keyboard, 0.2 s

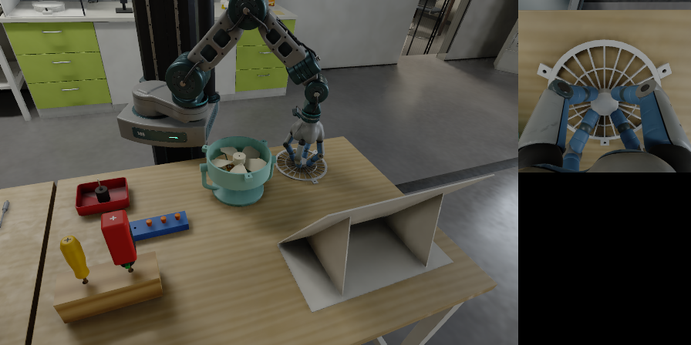R 197 632 874, 0 100 0, 91 0 -41, 35, tips 0 -27 156, 27 0 157, 0 27 157, -27 0 157. Base. Camera 654, 5 62 78, 100 -8 0

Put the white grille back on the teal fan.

> a2 r34 s1 x15
